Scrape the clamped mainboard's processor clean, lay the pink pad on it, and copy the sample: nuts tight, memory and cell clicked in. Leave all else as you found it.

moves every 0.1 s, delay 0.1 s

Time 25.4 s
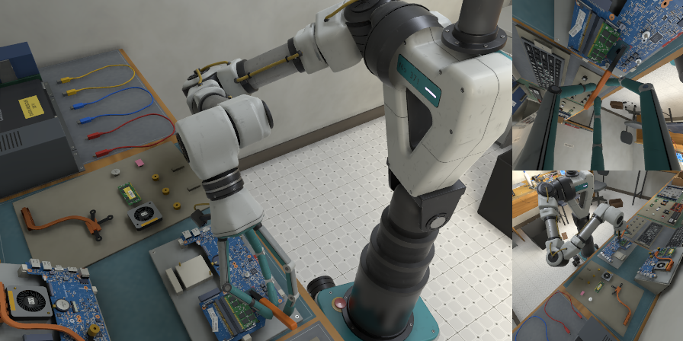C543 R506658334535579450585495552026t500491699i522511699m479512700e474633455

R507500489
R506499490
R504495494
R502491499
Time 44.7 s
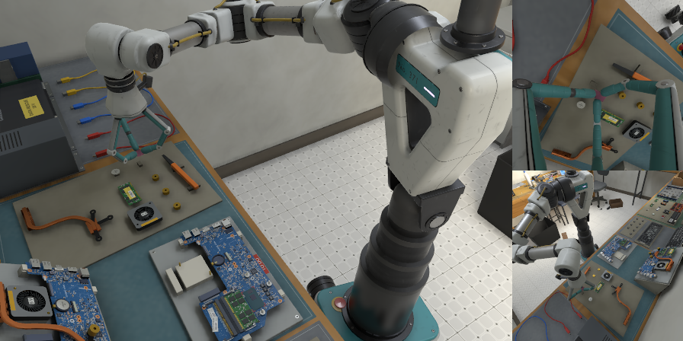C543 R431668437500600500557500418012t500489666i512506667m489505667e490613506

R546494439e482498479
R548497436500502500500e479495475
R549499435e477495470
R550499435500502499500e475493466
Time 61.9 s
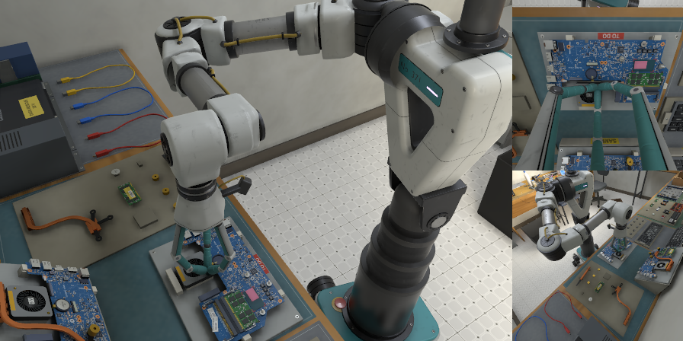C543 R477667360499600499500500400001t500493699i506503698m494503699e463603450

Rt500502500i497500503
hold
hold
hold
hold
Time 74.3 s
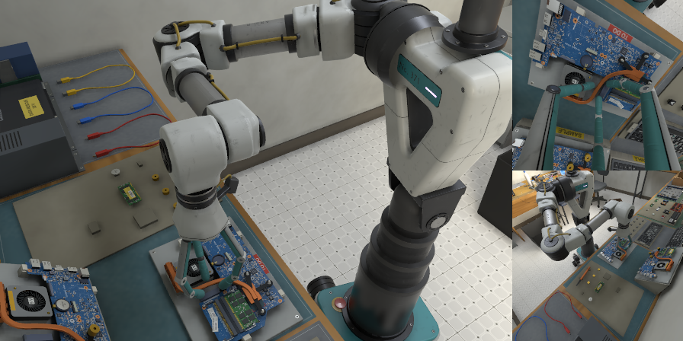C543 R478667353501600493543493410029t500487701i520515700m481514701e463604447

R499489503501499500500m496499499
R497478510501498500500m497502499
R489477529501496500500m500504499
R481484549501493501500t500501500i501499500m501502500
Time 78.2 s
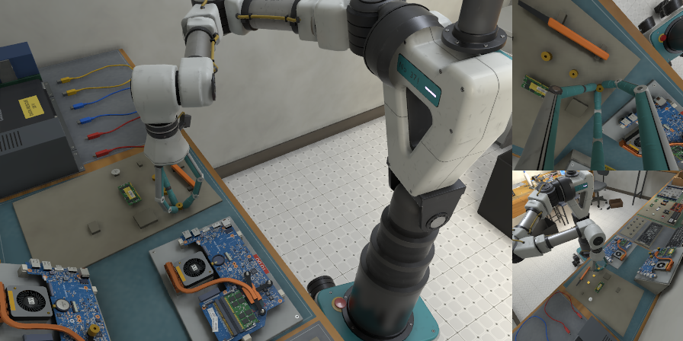C543 R457672404500600500564500423010t500492699i514508700m492505699e477602493

R504473495500494500500t500509497m513493495
R509463488500486500500
R518464474500472500500m513494495
R528475460501455500500e481489468
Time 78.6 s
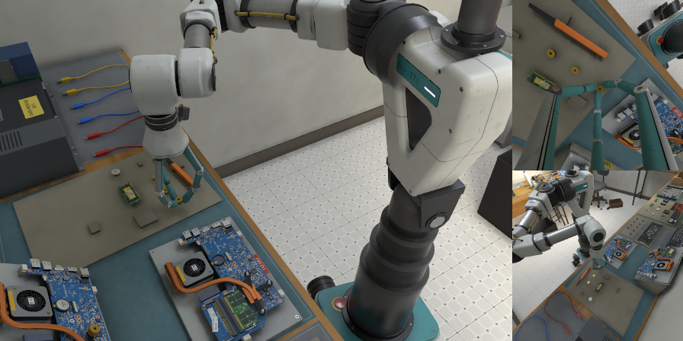C543 R457666403500600500568500427009t500492699i514507700m492505699e476599492

R537486448501442500500e477494456
R541494443501435500500e477498449
R543497441500432500500
R543498441500432500500
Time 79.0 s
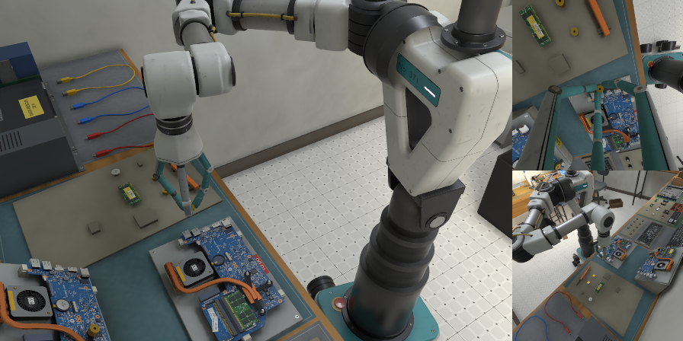C543 R467660388500600500597500476009t500492699i514507700m492505699e469596479

R543498440499431500500
R543498440500431500500
R543498440500431500500
R543498440500431500500
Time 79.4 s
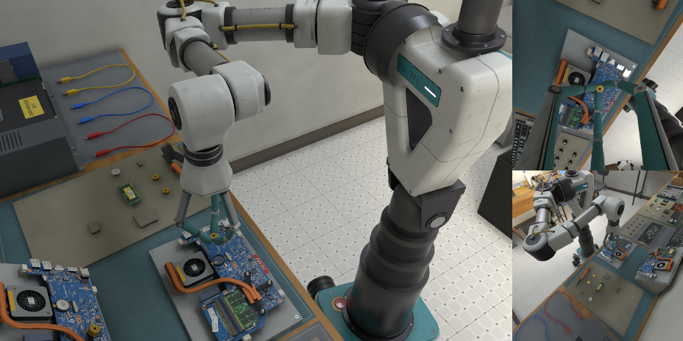C543 R481659369500600500586500551009t500492699i514507700m492505699e463597457

R542499441499432499500
R541499443499434499500e503496436
R536500451499443500500
R528501462499456500500
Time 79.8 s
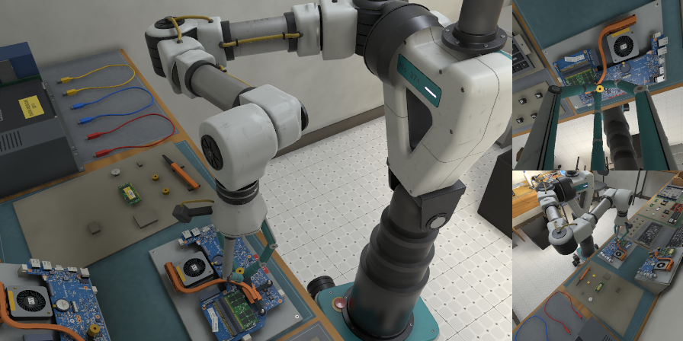C543 R495659349500600500526500597009t500492699i514507700m492505699e462597434

R518501476500472500500
R509501488500485500500
R504500495
R502499498499498500500
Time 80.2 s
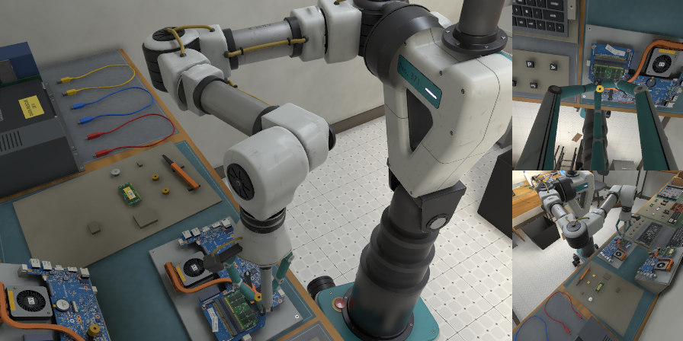C543 R502660339500600501486499599009t500492699i514507700m492505699e464596422

R501499499499499500500
R501499499
hold
hold
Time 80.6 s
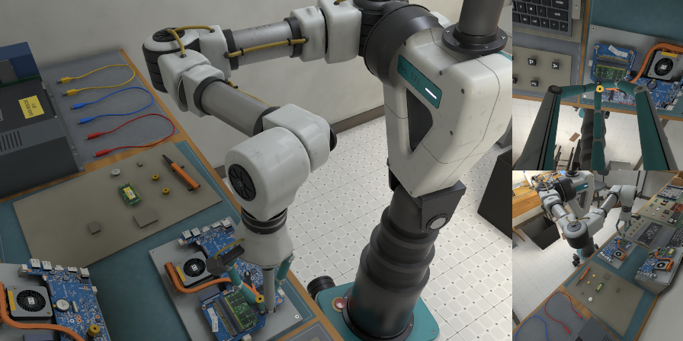C543 R502660339500600500483500599009t500492699i514507700m492505699e464596422

R503504499500491500500
R504508499500482500500i483491493m514494494
R505512498500476500500
R504513498500475501500
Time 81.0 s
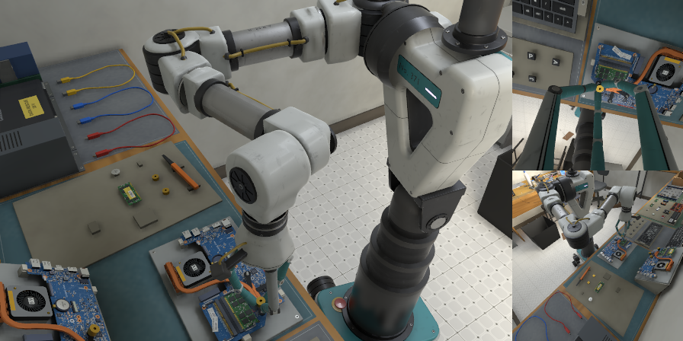C543 R502661339500600500475500597009t500492699i514507700m492505699e464596422

R503512499501482501500
R502510499501494500500
R501506498500521500500
R500503498500548500500
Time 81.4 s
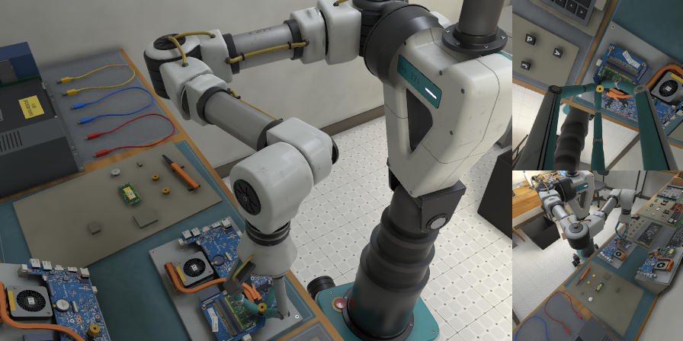C543 R503665339500600500456500590009t500492699i514507700m492505699e465598421

R499500497500567500500
R499500497500575500500
R498500498500578500500
R498500498500578500500t501508498i482493494
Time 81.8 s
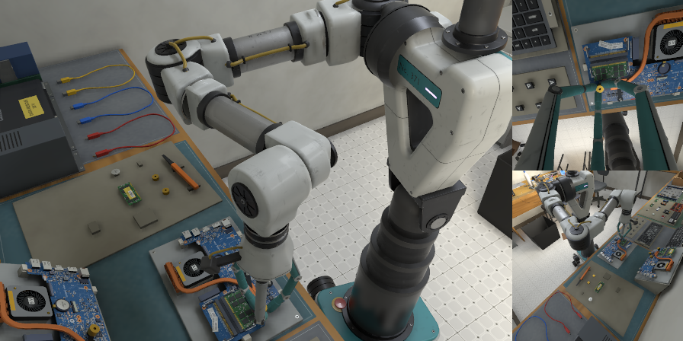C543 R503666338500600500527500596009t500492699i514507700m492506699e465601421

R498500499500579500500
R498500500500579501500
R498500500500579501500
R499500501500579500500e499499503
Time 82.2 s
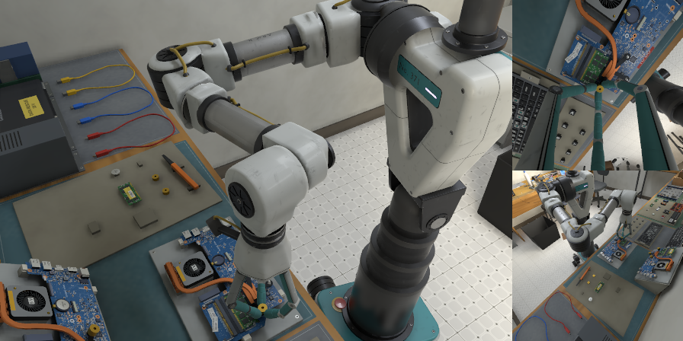C543 R502666338500600500592500540009t500493699i514507700m492506699e465604421

R499500502500579500500e498491504
R500500502500579500500t501508497m513492495
R500500502500579500500
R501500502500579500500
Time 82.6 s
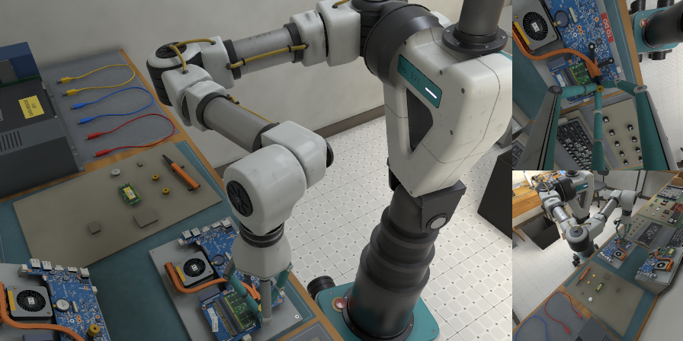C543 R501666338500600500593500463009t500492699i514507700m492506699e465603422

R502500502500579500500
R502500502500579500500e500504504
R503500502500579500500e498491504
R503500502500579500500
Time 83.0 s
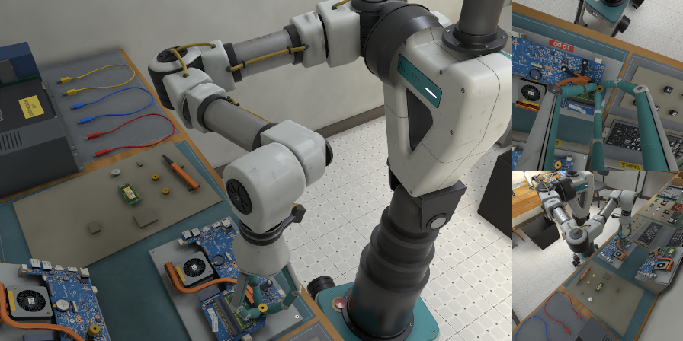C543 R501666339500600500530500404009t500492699i514507700m492505699e465605423

R504500501500579500500
R504500500500579500500e500505501
R504500499500579500500
R504500499500579500500
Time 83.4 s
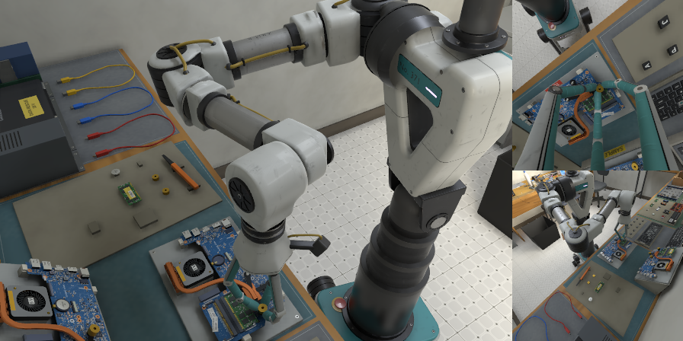C543 R502666340500600500444500417009t500492699i514507700m492505699e465604423

R504500498500579500500e499493499
R504500498500579501500e499490499
R503499497500579501500e499493498
R503500497500575500500t501509497m513494495
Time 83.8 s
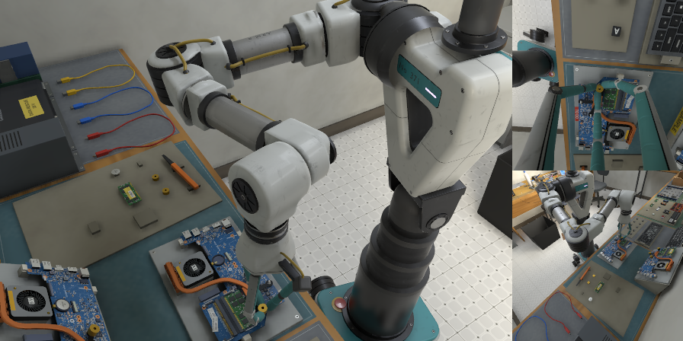C543 R503666340500600500400500492009t500492699i513507700m492505699e465603422

R502500497500554500500
R501500498500530500500
hold
hold
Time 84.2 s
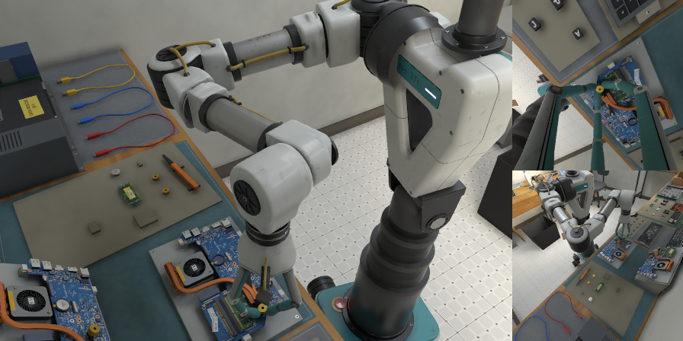C543 R503666339500600500418500557009t500492699i513507700m492505699e465604421

hold
hold
R499499499t500504498i491496497m507497497
R497498499500495500500t500499500i500500501m500500501
R497498498500474500500i501501500m499500500
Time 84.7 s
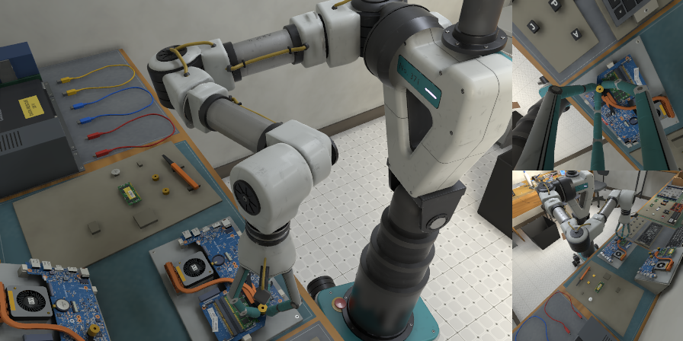C543 R503666339500600500418500558010t500491699i513507700m491505699e465604421

R498499498500450500500t500499500i502501500m499501500
R499499499500433500500t500499499i502502499m499502499
R499499499500424500500t500499499i503502500e498489502
R500499499500422500500t500495500m498503499
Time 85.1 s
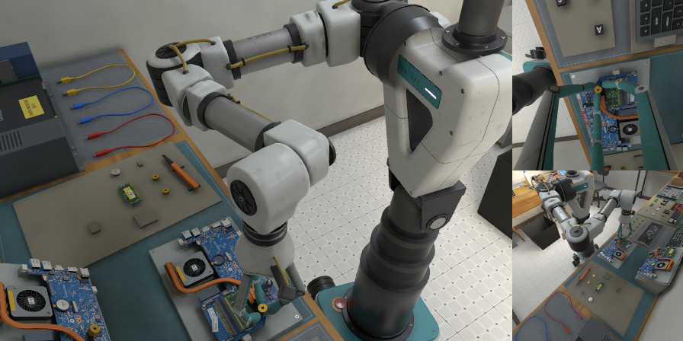C543 R502666339500600500400500508016t500488699i515509700m488507700e465603422

R500499500500421501500t500494500i501500500m497503500
R501499500500421500500t500495500i498499500m498502500
R502499500500421500500t500499500
R501499499500421500500
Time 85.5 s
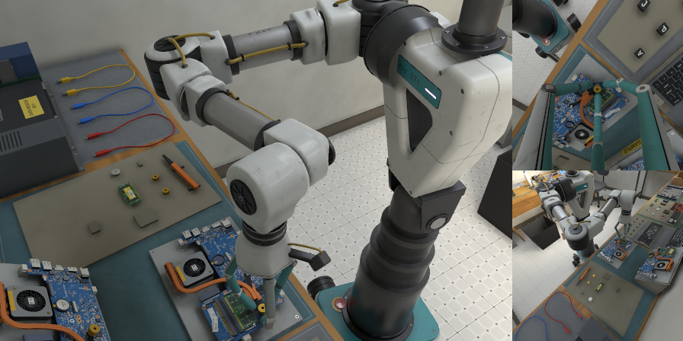C543 R502665339500600500431500427023t500482699i516509700m485509699e464599422

R501499499500421500500
R501500499501421500500e499491501
R502500499501421500500
R502499499500421500500
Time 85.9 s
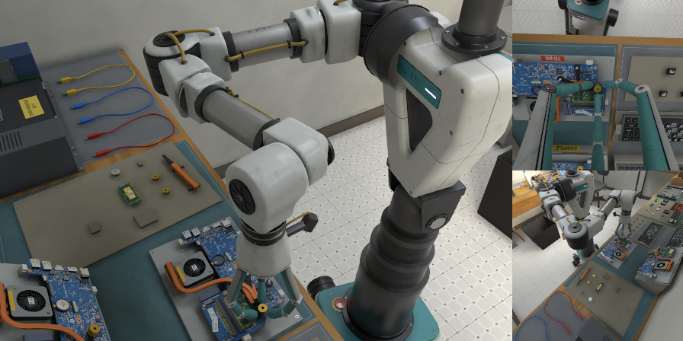C543 R502665339500600500503500400022t500483699i515509700m485509699e464597422

R501499499500421500500
R501499500500421500500
R501499500500421501500
R501499499500421500500
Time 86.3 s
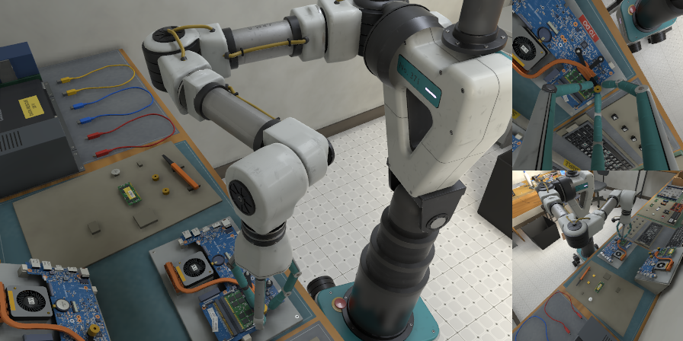C543 R502665339500600500586500449022t500483699i515509700m485509699e464595422

R501499499500421500500
R501500500500421500500e500493500
R501500500500421500500
R501499500500421501500
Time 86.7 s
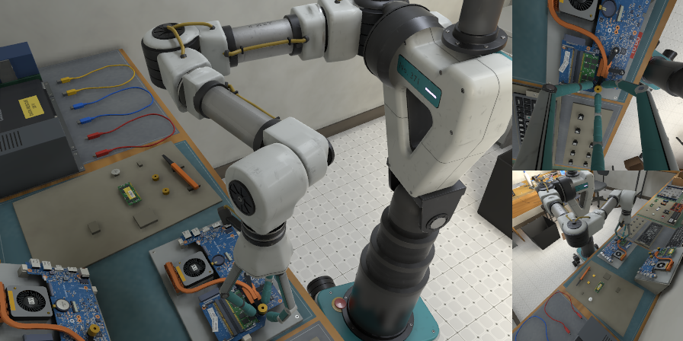C543 R502666339500600500594500535022t500483699i515509700m485509699e464594422

R501499499500421500500
R501499499500421500500
R502499499500421500500
R502499500500421500500
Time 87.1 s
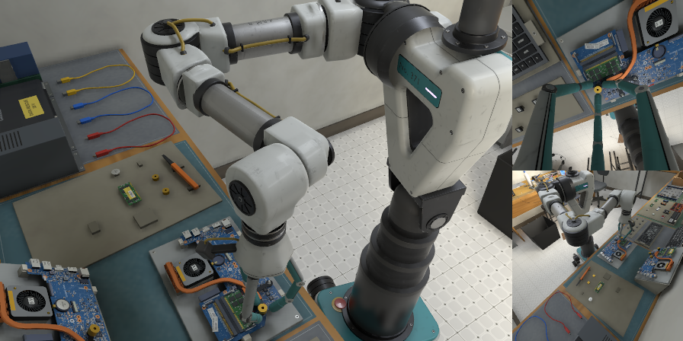C543 R502666339500600500531500595022t500483699i515509700m485509699e464592422

R501499500500425500500
R501499500500446500500
R501499499500470500500
hold
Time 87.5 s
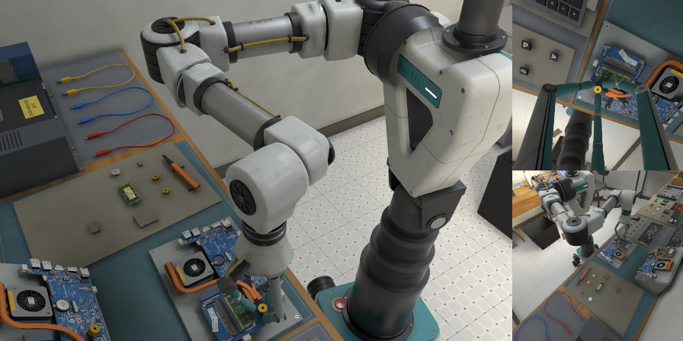C543 R502665339500600500457500590022t500483699i515509700m485509699e464591422

hold
hold
hold
R501500500t500504501i495497500m503498501
R501500500500501501500
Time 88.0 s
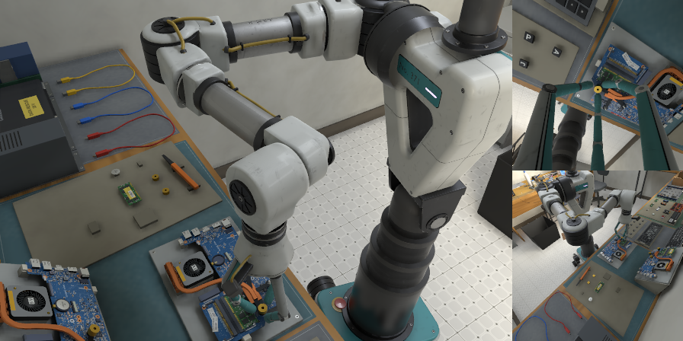C543 R502665339500600500452500588021t500483699i515509700m485509699e464591422

R501500500500502501500t500505500m504497500
R501499499500506500500t500502499i497498499m503498499e500497501
R501499499500526500500t500506497i492495496m507495496
R501499499500550500500t500507497i489494495m509494496
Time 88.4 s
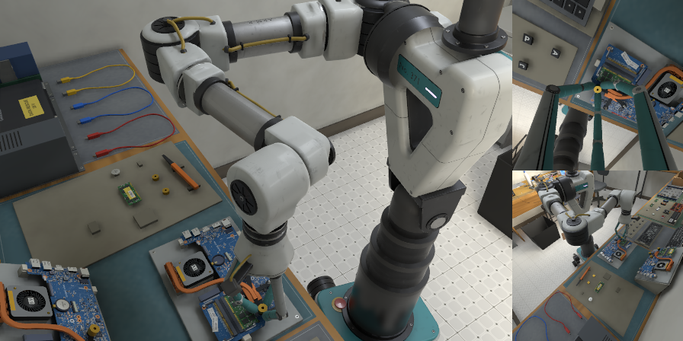C543 R502666339500600500456500590013t500487700i511506700m489507700e464591422

R501499499500567500500i490495496
R501499499500575500500
R501499499500578500500i490495496m508493496
R501499499500579500500t500507498i489494496m510492496
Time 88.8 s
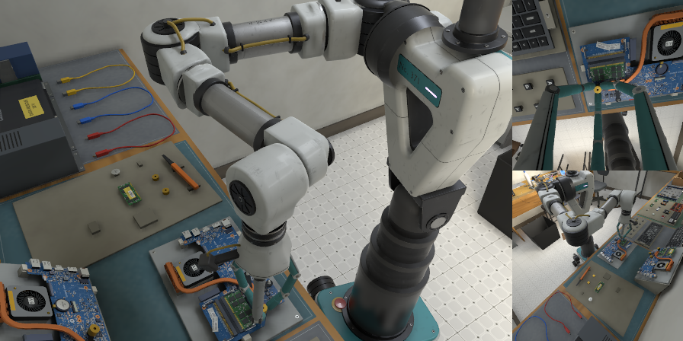C543 R502666339500600500527500596011t500488699i510506699m490507699e464591422

R501499499500579500500t500509497i487493495m511491495e500503501
R501499499500579500500m512491495
R501499499500579501500i486492494
R501499499500579501500m511491495
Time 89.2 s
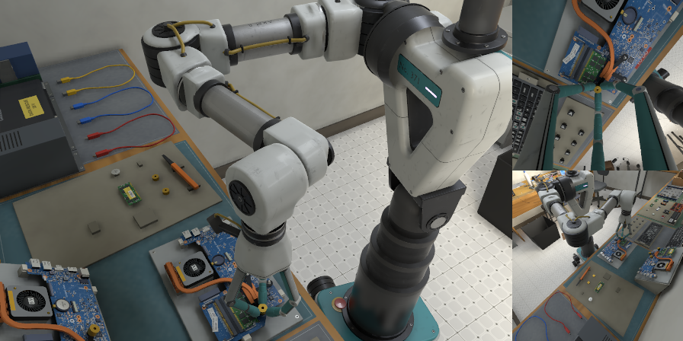C543 R502666339500600500592500539011t500489699i510506699m490507699e464593422

R501499499500579500500
R501499499500579500500
R501499499500579500500e500504501
R501499499500579500500
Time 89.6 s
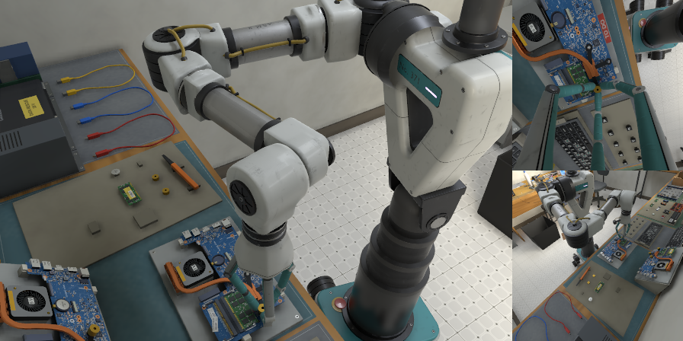C543 R502666339500600500588500453010t500489699i510506699m490507699e464595422

R501499499500578500500
R501499499500578500500
R501499499500579500500
R501499499500579500500
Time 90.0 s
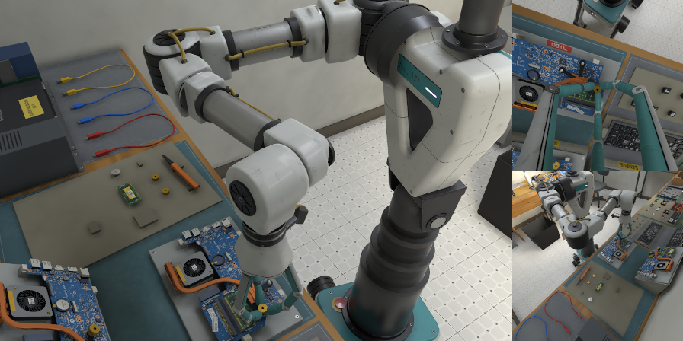C543 R502666339500600500519500402010t500488699i510505699m490507699e464597422

R501499499500579500500
R501499500500579500500e500505501
R501499500500579501500
R501498500500579501500
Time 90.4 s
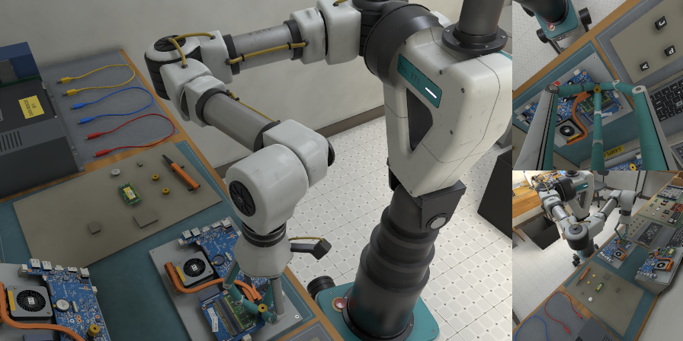C543 R502666339500600500435500424010t500488699i510505699m490506699e465599422

R501498500500579500500
R501499500500579500500i487493495m510491496
R501499499500579500500
R501499499500575500500
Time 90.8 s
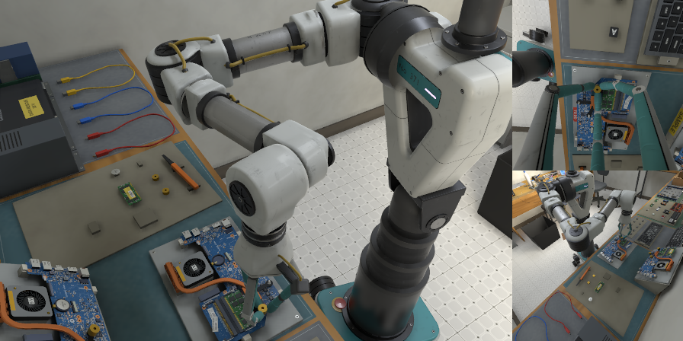C543 R502666339500600500400500503010t500488699i510505699m490506699e465602422

R502499499500554501500
hold
Rt500508497i491494496m509492495
R502499500500503500500t500506498i493495497m507493497
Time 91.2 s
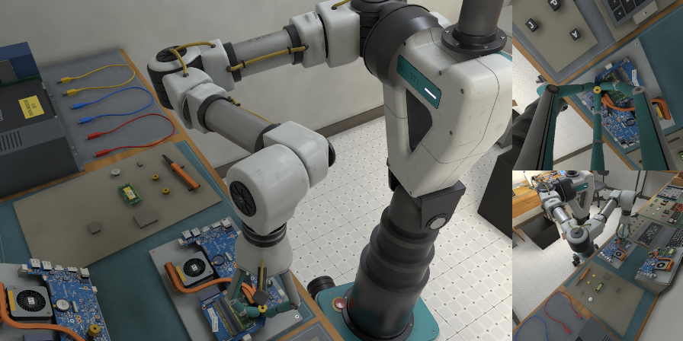C543 R502666339500600500417500555010t500488699i509506699m489506699e465604422

hold
Ri492494497
Rt500503499i496497498m504497498
R501498499500499500500t500501500i499500500m500501500
R501499499500486500500t500499500i500501500m499501500
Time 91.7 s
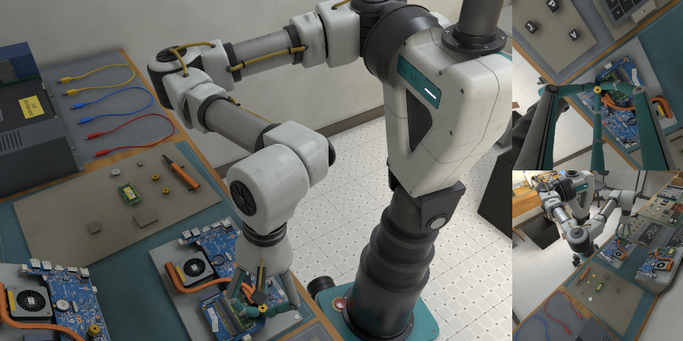C543 R502666339500600500418500558012t500488699i510506699m489506699e465604422

R501499499500462500500t500498500i501501500m498500500
R501499500500440500500t500498500i502501500m498500500e498490502
R501499500500428500500
R501499500500423500500
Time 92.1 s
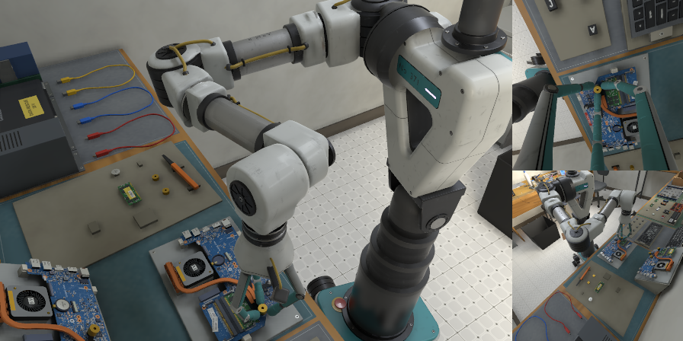C543 R502666339500600500404500528016t500486699i511508699m487507699e465603422

R501499499500422500500t500499500i501500500
R501499499500421500500t500498500i502500500m499501500
R501499499500421500500
R501499499500421500500
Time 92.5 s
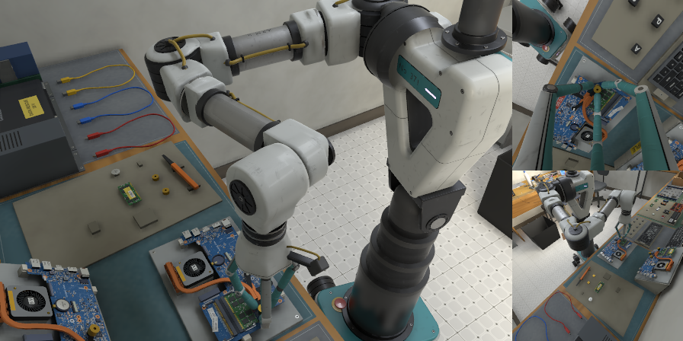C543 R502666339500600500424500435019t500484699i514508699m486508699e465600422

R501499500500421501500e499490501
R501499500501421501500
R501499500501421500500
R501500499501421500500
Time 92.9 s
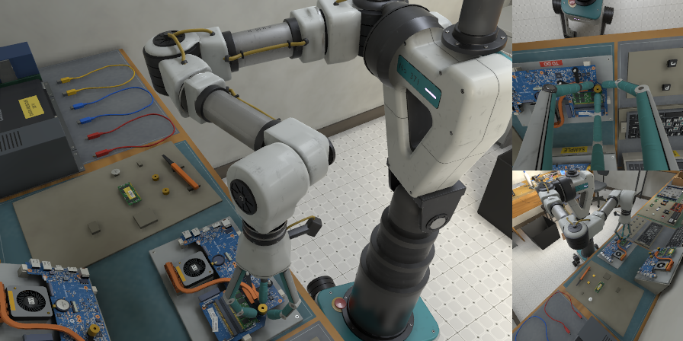C543 R502666339499600500503500400020t500484699i514508699m486508699e464597422

R501499499500421500500
R501499499500421500500
R501499499500421500500
R501500499500421500500
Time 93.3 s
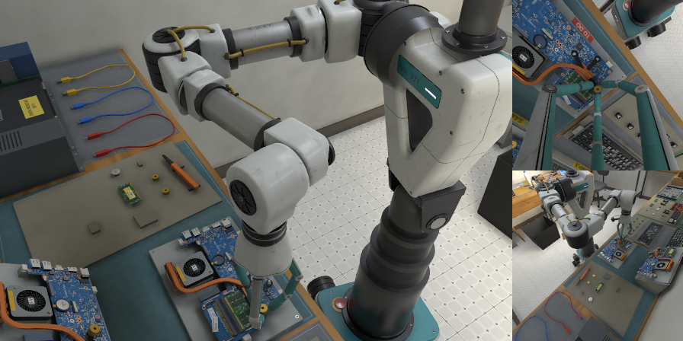C543 R502666339500600500580500440020t500484699i514508699m486508699e464595422

R501500499500421500500e500493500
R502499500500421500500
R501499500500421501500
R501499500500421500500
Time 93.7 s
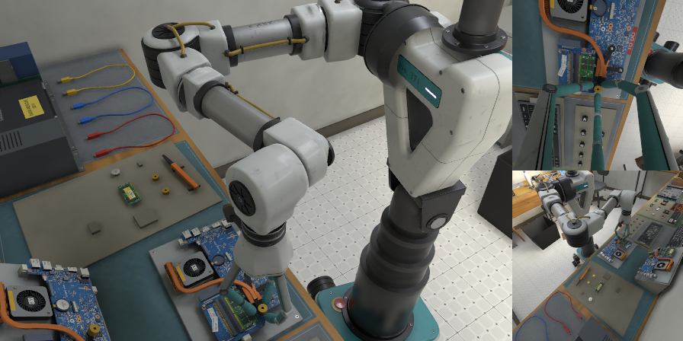C543 R502666339500600500597500525020t500484699i514508699m486508699e464593422

R501499499500421500500
R501499499500421500500
R502499499500421500500
R502499500500421500500e500494500
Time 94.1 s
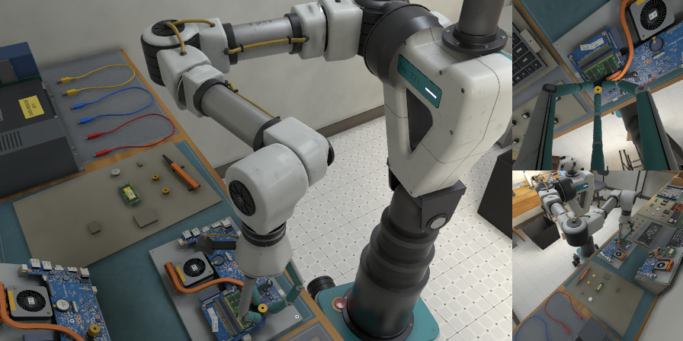C543 R502666339500600500541500591020t500484699i514508699m486508699e464592422

R501499500500421500500
R501499500500435501500
R501499500500458501500
R501499499
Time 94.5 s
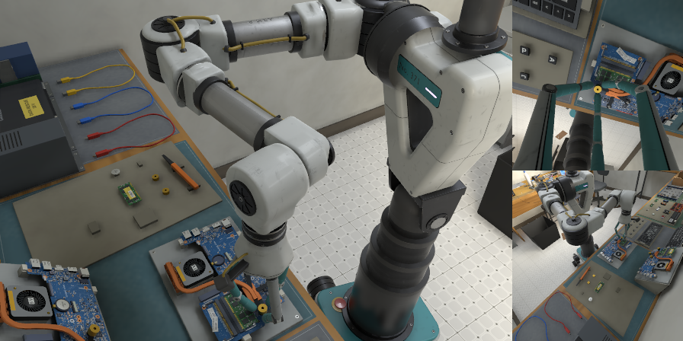C543 R502666339500600500462500592020t500484699i514508699m486508699e464590422

hold
hold
hold
R501500500500501500500t500501500i498499500m502499500
R501500500500502500500t500503500i496498500m504498500
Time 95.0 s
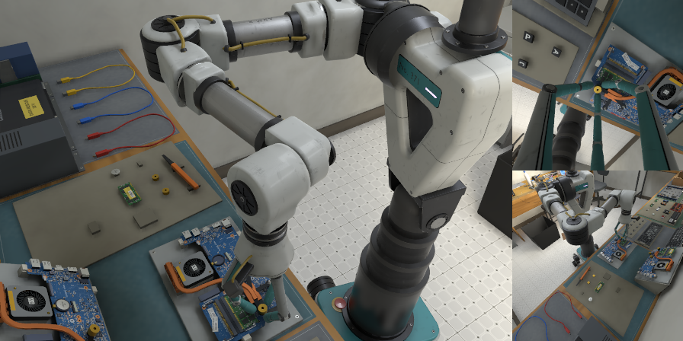C543 R502666339499600500452500588020t500484699i514508699m486508699e464590422

hold
R501499499500506500500t500503500i497498500m503498500
R501499499500526500500t500500501i498499499
R501499499500550500500t500504498i493496497m507496497
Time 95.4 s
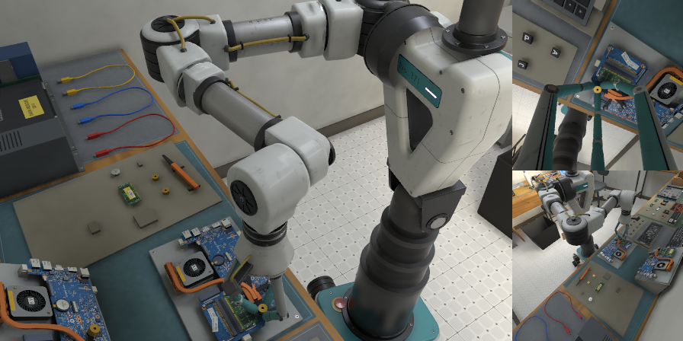C543 R502666339499600500453500588014t500486699i511506700m488507699e464590422

R501499499500567500500t500508497i487493495m512493495
R501499499500575500500t500510496i485492494m514491494e500503501
R502499499500578500500t500508497
R502499499500579500500i486494494m513490494
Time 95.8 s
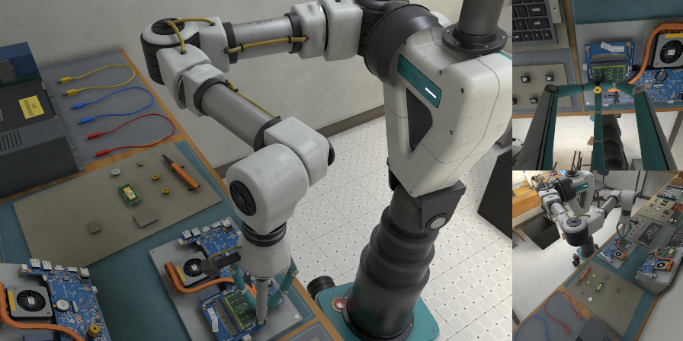C543 R502666339500600500516500599011t500488698i510505699m490507699e464592422

R502499499500579500500i485495494
R501499499500579500500
R501499499500579500500m512490495
R501499499500579501500e500503501
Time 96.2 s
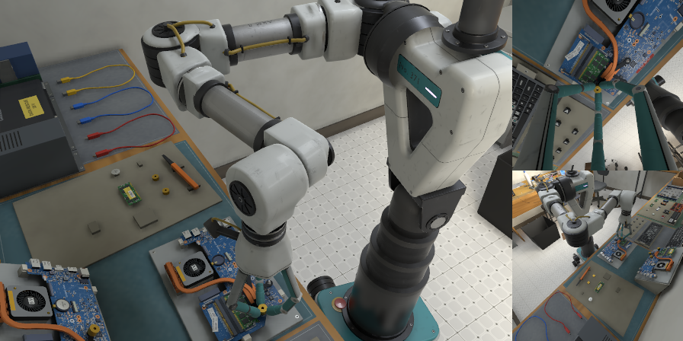C543 R502666339500600500587500549010t500488698i511504699m491507699e464593422

R501499499500578501500
R501499498500578501500
R501499499500579500500
R500499499500579500500
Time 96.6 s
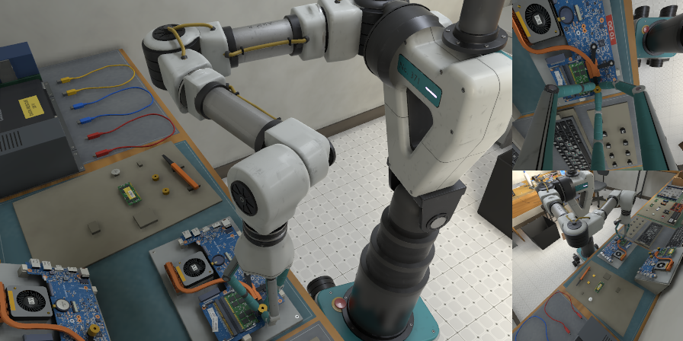C543 R502666339500600500593501464010t500488698i510505699m491507699e464594422

R500499499500579500500m510490495
R500499499500579500500e500505502
R501499499500579500500
R501499500500579500500
